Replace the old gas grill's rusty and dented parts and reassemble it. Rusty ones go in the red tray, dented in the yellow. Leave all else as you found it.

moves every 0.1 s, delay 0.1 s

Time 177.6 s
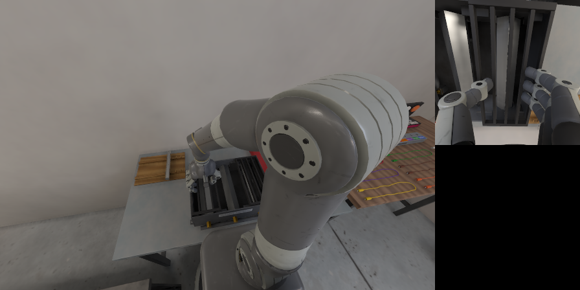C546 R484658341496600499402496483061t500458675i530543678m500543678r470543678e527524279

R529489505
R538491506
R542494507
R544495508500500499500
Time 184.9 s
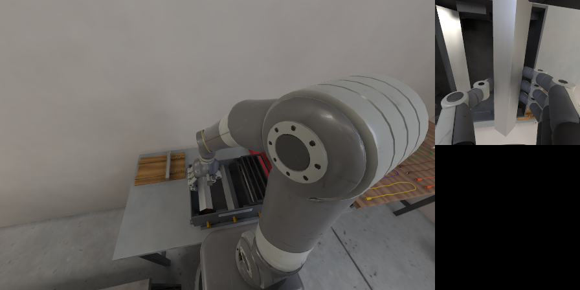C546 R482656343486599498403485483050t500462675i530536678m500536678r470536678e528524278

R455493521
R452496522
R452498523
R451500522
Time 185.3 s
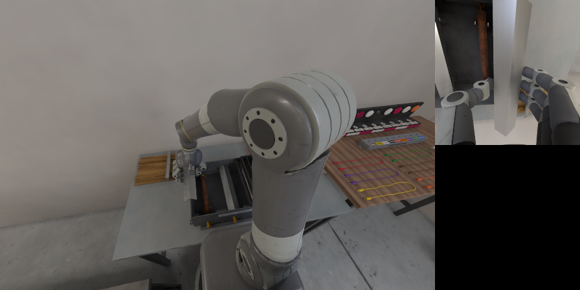C546 R463652351486599497402486483050t500462675i530536678m500536678r470536678e522526289

R452501522
R452501522
R452501522
R452503522
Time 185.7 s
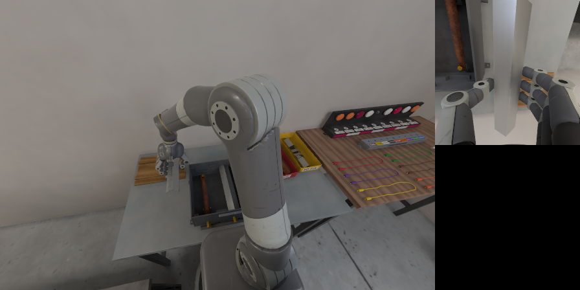C546 R442653361487599497402486483050t500462675i530536678m500536678r470536678e511533303

R452504522e468523522
R452506522
R452507522
R454510522
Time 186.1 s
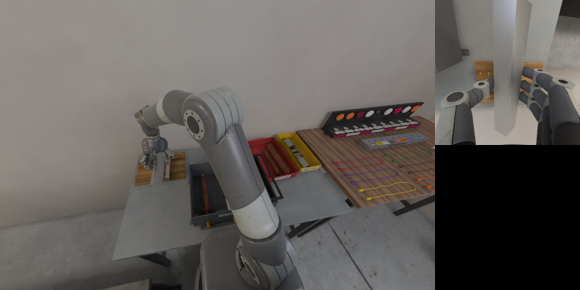C546 R420655371487599497402486483050t500462675i530536678m500536678r470536678e497544314

R454512522
R454515521
R455519521
R459526520
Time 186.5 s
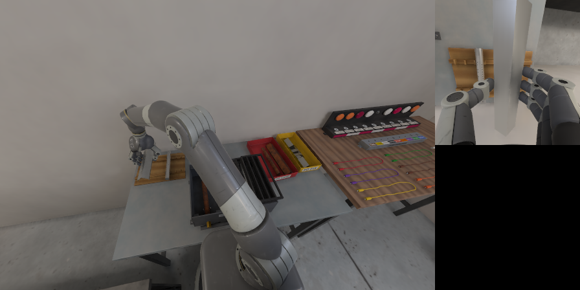C546 R399660381487599497402486483050t500462675i530536678m500536678r470536678e482561324

R463531518
R472534513
R481535509
R491528506
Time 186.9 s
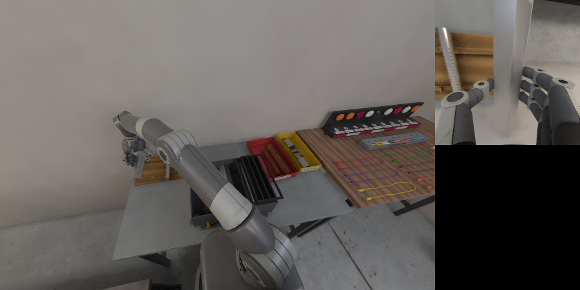C546 R383674388487599497402487483050t500462675i530536678m500536678r470536678e468586329

R497519503
R500508501
hold
hold
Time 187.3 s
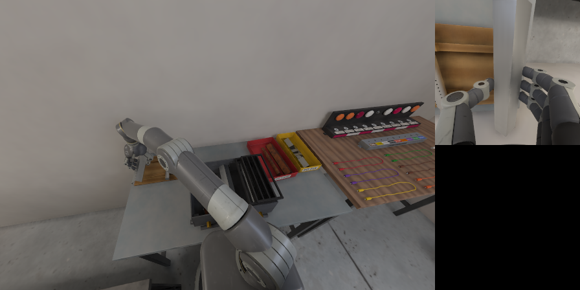C546 R381683389486599497403486483050t500462675i530536678m500536678r470536678e466594331

hold
R500506500
R500513500
R500517500
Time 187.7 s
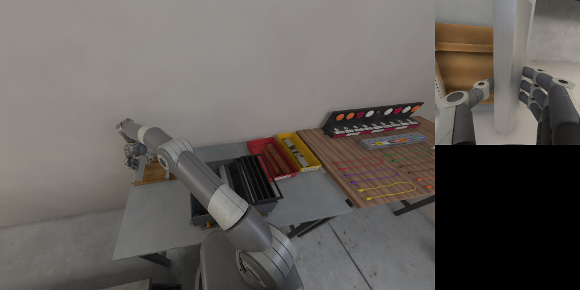C546 R381683389486599498403486483050t500462675i530536678m500536678r470536678e466594331

R500516500
R500513499
R500509500500500500500t500522494i500488497m500488497r500487497
R500505500t500508498i500496499m500496499r500496499
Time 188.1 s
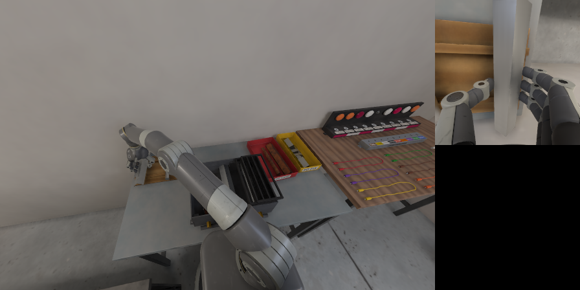C546 R380691389486599498403486483050t500462675i530536678m500536678r470536678e465598331

R500502500t500499500i500501500m500501500r500501500
Rt500498500i500502500m500502500r500502500
Rt500497500i500503500m500503500r500503500
Rt500497500i500503500m500503500r500503500
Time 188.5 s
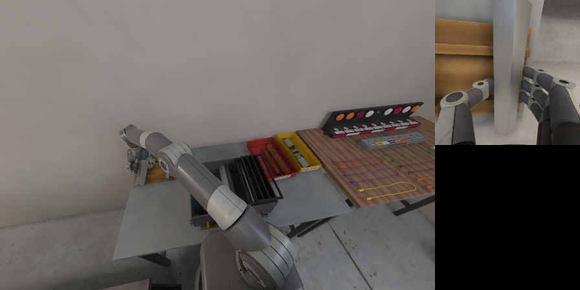C546 R380693389486599497403486483054t500461675i530538678m500538678r470538678e465599331

Rt500497500
R501499500t500497500
R501492500
R500484500m500501500r500501500
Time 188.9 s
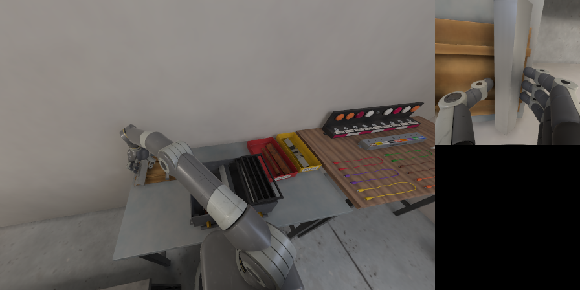C546 R381693389486599497403486483059t500458675i530540678m500540678r470540678e465599331

R500476500
R501472499
R503465498t500500501
R508461497
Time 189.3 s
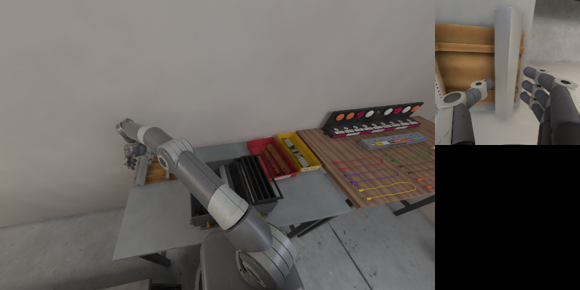C546 R381682389486599498403486483060t500457675i530540678m500541678r470541678e466594331

R516461493
R524466489
R531471487
R535477485499500499500t500504500i500496500m500496500r500496500
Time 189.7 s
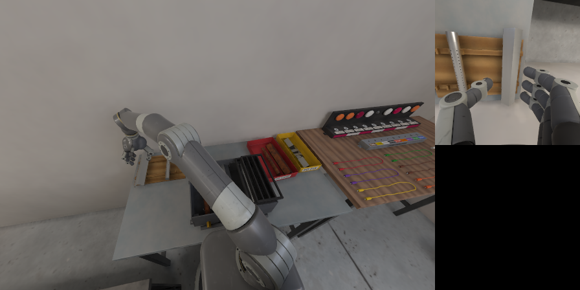C546 R387667386486599498403485483061t500457676i530541678m500541678r470541678e472576328

R538481483t500512500i500488500m500488500r500488500
R541484483t500512500i500488500m500488500r500488500
R544487481500500499500t500504499i500499500m500499500r500498500
R547489479t500513497i500494499m500494499r500494499
